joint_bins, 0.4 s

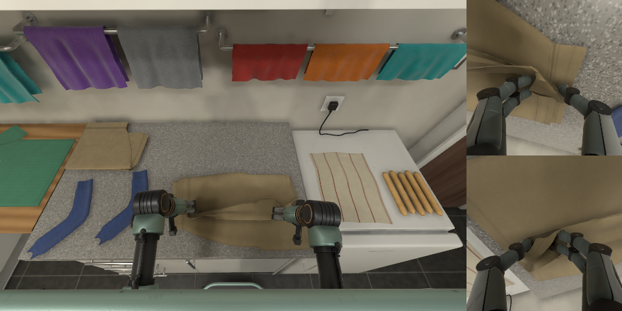R joints -20 -6 117 4 -78 -86, 380 -184 183, 32 14 -94, 10 98 18, 41, tips 0 -29 145, 12 29 147, -12 28 146. L joints -15 -8 113 0 -81 -85, 403 179 181, 29 -12 -95, -12 98 -16, 41, tips 0 30 145, 12 -29 146, -12 -28 146. Torso joints 917. Base. Head 0 54. Camera 124 0 909, 58 0 -81, 0 -100 0

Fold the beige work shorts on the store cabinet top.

128 128 128 128 128 128 44 128 145 125 128 115 126 128 117 126 128 128 128 128 128 128 57 128 118 126 128 135 127 128 135 127 128 128 128 128 128 128
